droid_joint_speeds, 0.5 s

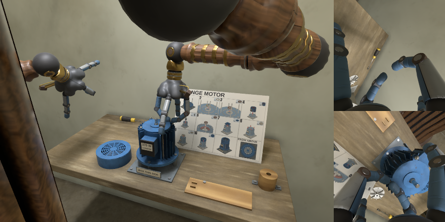R joints 32 74 -95 105 82 -89 -20, 583 -33 191, -14 4 -99, -6 100 5, 3, tips 0 -11 162, 119 0 175, 0 12 162, -121 0 175. L joints 97 60 -111 146 5 -81 -49, 581 409 290, 78 26 -57, -6 94 34, 24, tips 0 22 163, 144 0 160, 0 -22 163, -146 0 157. Torso joints 418. Base. Camera -138 -316 569, 85 35 -39, 37 -93 -2

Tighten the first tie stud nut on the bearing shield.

[0.03, -0.06, 0.05, -0.03, 0.01, -0.03, 0.49, 1.00, 0.000, 0.002, -0.006, -0.004, 0.000, 0.002, 0.000, -0.004, -0.008, 0.006, 0.000, 0.002, 0.00, 0.00, 0.00, 0.00, 0.00, 0.00, 0.00, 0.87, 0.000, 0.000, 0.000, 0.000, 0.000, 0.000, 0.000, 0.000, 0.000, 0.000, 0.000, 0.000, 0.000, 0.000, 0.000, 0.000]
